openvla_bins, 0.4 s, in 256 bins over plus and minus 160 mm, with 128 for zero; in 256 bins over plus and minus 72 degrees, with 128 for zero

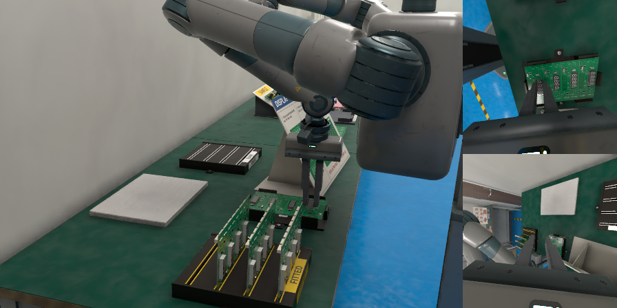R 40 -265 1316, -32 86 -39, 31 48 82, 30. L 196 113 1183, 2 92 38, -96 -10 28, 15. Base. Camera 516, 1 -95 -30

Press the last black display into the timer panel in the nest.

128 128 128 128 128 128 59 130 131 128 128 128 128 0 128 128 128
